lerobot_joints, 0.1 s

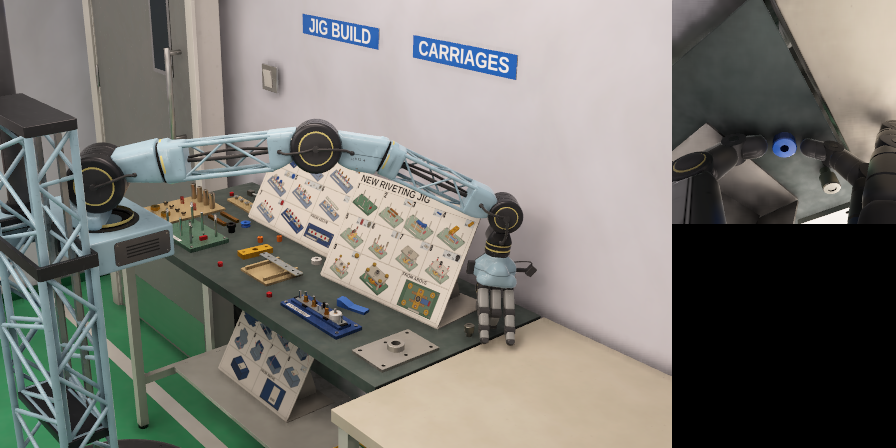R joints 37 77 -9 38 7 70 85, 750 -584 5, -10 3 -99, -60 -80 4, 39, tips 0 -32 157, 30 123 159, 0 30 160, -30 122 159. Torso joints 529. Base. Camera -753 -1840 1011, 59 72 -36, 77 -64 0
{"j1.pos": 36.6, "j2.pos": 77.2, "j3.pos": -9.1, "j4.pos": 38.4, "j5.pos": 6.9, "j6.pos": 70.5, "j7.pos": 85.0, "grip.pos": 25, "thumb_x.pos": 0.0, "thumb_y.pos": -32.1, "thumb_z.pos": 157.3, "index_x.pos": 30.3, "index_y.pos": 122.7, "index_z.pos": 158.8, "middle_x.pos": 0.0, "middle_y.pos": 29.9, "middle_z.pos": 159.6, "ring_x.pos": -30.3, "ring_y.pos": 122.4, "ring_z.pos": 159.1, "t1.pos": 528.8, "forward.pos": 0.0, "left.pos": 0.0, "turn_left.pos": 0.0}

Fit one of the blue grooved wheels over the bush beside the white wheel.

{"j1.pos": 36.6, "j2.pos": 77.3, "j3.pos": -9.2, "j4.pos": 38.3, "j5.pos": 6.9, "j6.pos": 70.5, "j7.pos": 85.0, "grip.pos": 25, "thumb_x.pos": 0.0, "thumb_y.pos": -30.5, "thumb_z.pos": 157.8, "index_x.pos": 30.3, "index_y.pos": 124.6, "index_z.pos": 157.1, "middle_x.pos": 0.0, "middle_y.pos": 29.0, "middle_z.pos": 159.5, "ring_x.pos": -30.3, "ring_y.pos": 125.2, "ring_z.pos": 156.5, "t1.pos": 528.8, "forward.pos": 0.1, "left.pos": 0.0, "turn_left.pos": 0.0}
